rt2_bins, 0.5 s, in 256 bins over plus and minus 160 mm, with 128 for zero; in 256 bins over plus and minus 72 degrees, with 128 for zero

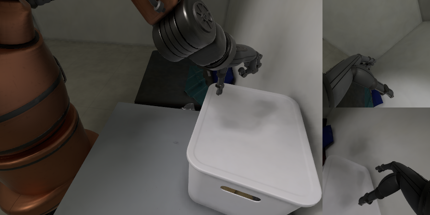R -34 -765 359, 22 -29 -93, 59 -72 36, 81, tips 13 -11 103, 20 87 105, 5 90 105, -9 34 55. L 509 28 438, 17 -97 17, -98 -17 6, 81, tips 13 10 103, 18 -89 104, 3 -89 105, -11 -90 102. Camera -418 -660 585, 74 14 -66, 18 -98 -1

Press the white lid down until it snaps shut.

0 129 131 131 128 128 128 0 128 128 128 128 128 128 128 128 128 128 128 128 128 128 128 128 128 128 0 128 128 128 128 128 128 128 128 128 128 128 128
